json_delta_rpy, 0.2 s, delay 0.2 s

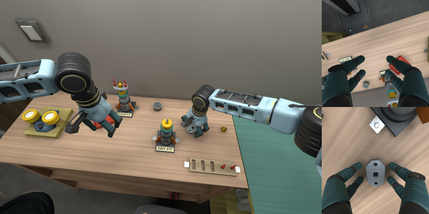R 500 -83 865, 0 0 -100, 68 74 0, 57, tips 19 -37 131, 19 37 131, -19 36 131, -19 -37 131. L 346 231 1055, 0 0 -100, 23 97 0, 46, tips 19 31 131, 19 -31 131, -19 -31 131, -19 31 131. Base. Camera 128 13 1483, 60 9 -79, 15 -99 0

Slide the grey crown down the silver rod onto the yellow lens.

{"right": {"grip": 0.20, "thumb": {"thumb_x": 0.0, "thumb_y": 0.1, "thumb_z": 0.2}, "index": {"index_x": 0.0, "index_y": -1.0, "index_z": 0.1}, "middle": {"middle_x": 0.0, "middle_y": 0.3, "middle_z": 0.2}, "ring": {"ring_x": 0.0, "ring_y": 1.0, "ring_z": 0.1}}}
